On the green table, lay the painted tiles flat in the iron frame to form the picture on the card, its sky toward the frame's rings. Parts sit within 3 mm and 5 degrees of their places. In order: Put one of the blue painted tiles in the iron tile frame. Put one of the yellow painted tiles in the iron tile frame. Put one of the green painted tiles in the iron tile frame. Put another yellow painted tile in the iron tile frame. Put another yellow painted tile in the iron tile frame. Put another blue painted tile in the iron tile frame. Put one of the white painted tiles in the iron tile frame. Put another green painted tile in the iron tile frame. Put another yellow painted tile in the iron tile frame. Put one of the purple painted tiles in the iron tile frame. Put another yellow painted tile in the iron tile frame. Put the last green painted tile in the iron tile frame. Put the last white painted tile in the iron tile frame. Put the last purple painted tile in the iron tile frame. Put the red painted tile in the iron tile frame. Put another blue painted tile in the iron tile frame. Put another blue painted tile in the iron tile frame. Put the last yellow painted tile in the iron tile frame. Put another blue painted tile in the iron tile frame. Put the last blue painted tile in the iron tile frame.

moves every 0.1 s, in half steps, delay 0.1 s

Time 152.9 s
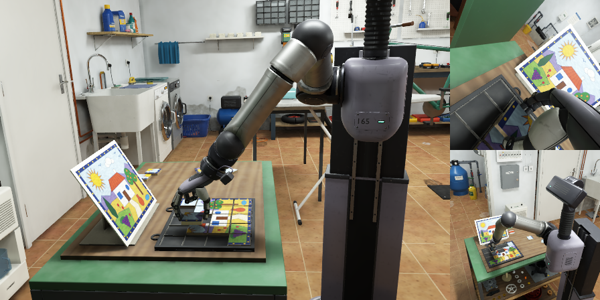C516 R477603460499600500400499509045t513509604i520567605m506567605r492536547e548502465

R507522444
R504512470
hold
hold
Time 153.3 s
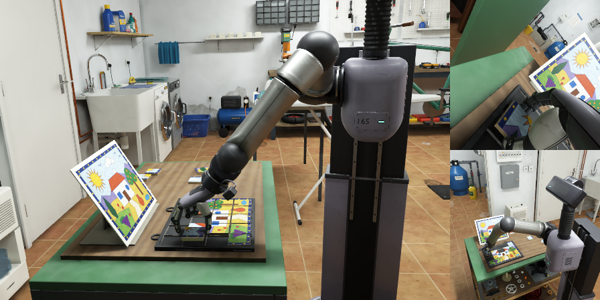C516 R478607451500600500400500508045t514509604i520567605m506567605r492537547e551507462

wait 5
R501496502t500512499
hold
hold
R501498502501500502500
hold
R501500502
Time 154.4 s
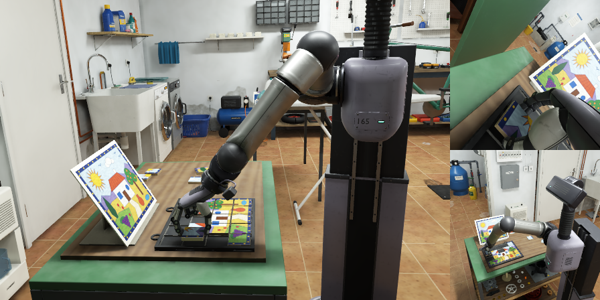C516 R478606451500600500400500508045t513509604i520567605m506567605r492537547e551508461

R501508502
R503518503502500499500
R503522503
R501518502
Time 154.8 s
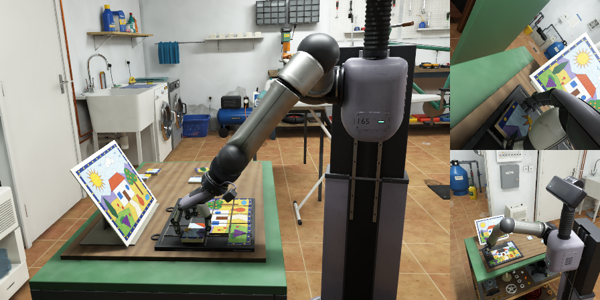C516 R478608451499600500400499508045t513509604i520567605m506567605r492537547e551509461

hold
hold
hold
Rt500509500i499495500m500496500
Rt500503500i500498500m500499500
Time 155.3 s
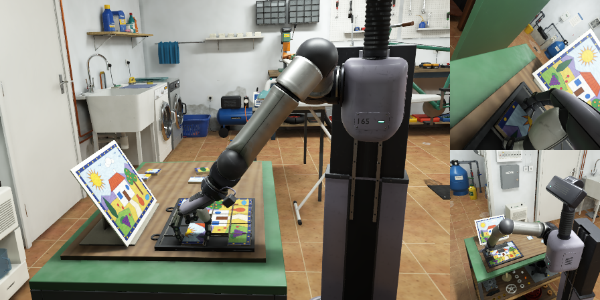C516 R478610451500600501400500508045t513509604i520567605m506567605r492537547e550511460

Rt500499500i500501500m500501500
Rt500498500i500502500m500502500
Rt500497500i500504500m500503500
Rt500496500i500505500m500504500
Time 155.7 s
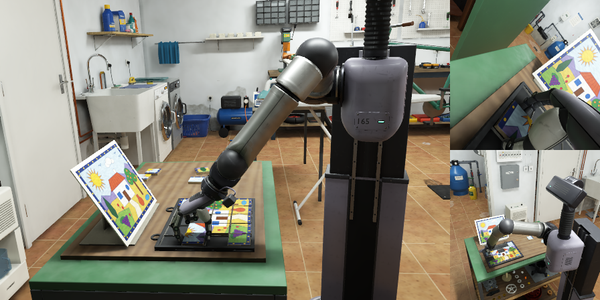C516 R478610451500600501400500508049t513507604i520569605m506569605r492537547e550511460

Rt500493500i500508500m500508500r500499504
Rt500495500r500497505
Rt500497500r500498505
Rr500499505
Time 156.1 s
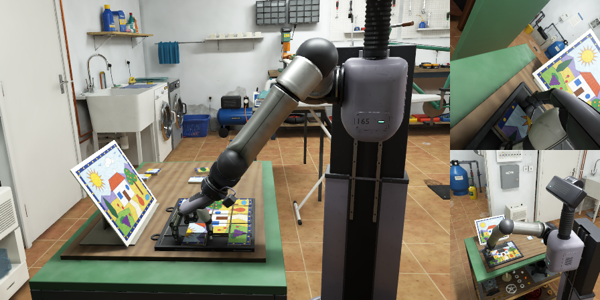C516 R478610451500600501400500508063t513501604i520577605m506576605r492534551e550511460

Rt500501500
Rr500500503
R503496500
R503482500
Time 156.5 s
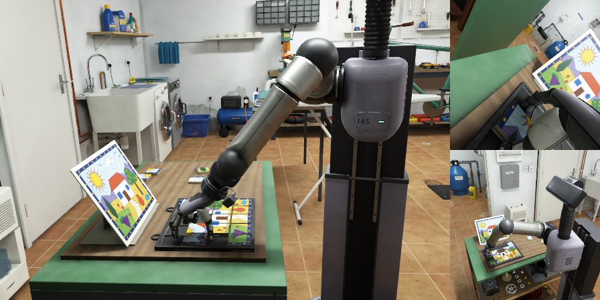C516 R478610451500600501400500508063t513501604i520577605m506577605r492534555e550511460

R501468504
R493458519
R483454538500502500500
R475462566500504500500
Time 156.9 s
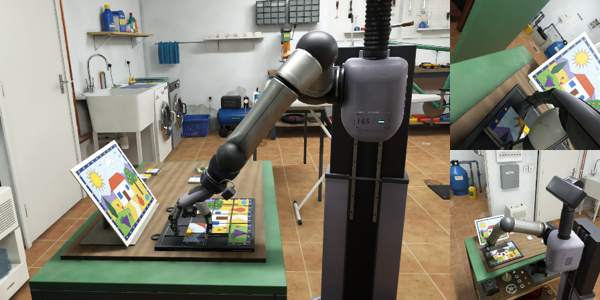C516 R476605454500600501400500509063t513502604i520577605m506577605r492534555e549506463

R472472593
R473486619500504500500
R475492633500506500500
R480498642500506500500
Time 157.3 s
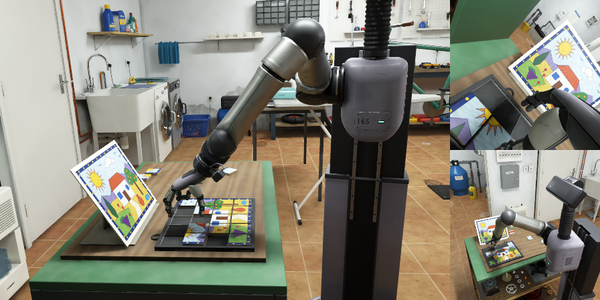C516 R472601469500600501401500511063t513502604i520577605m506577605r492534555e544501466

R484498646500506500500e439486537
R482498648500506500500
R481498646500508500500
R471498644500508500500
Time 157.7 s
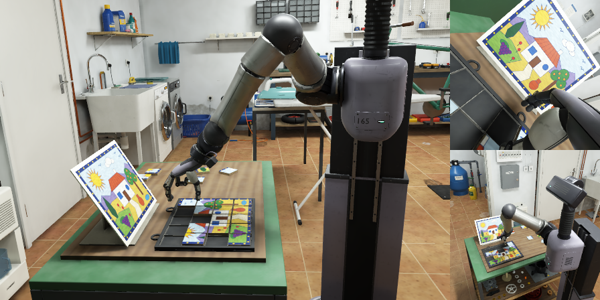C516 R468601493500600501401500514063t513502604i520577605m506577605r492534555e533498473

R460500640500506500500
R442500632500506500500
R423500619500506500500
R401500596498508501500
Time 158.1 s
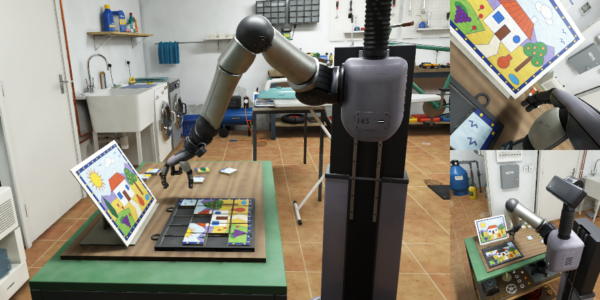C516 R460601517500600500402500518063t513502604i520577605m506577605r492534555e519497486

R384502574
R380510548501506502500
R388518526501506502500
R409524510
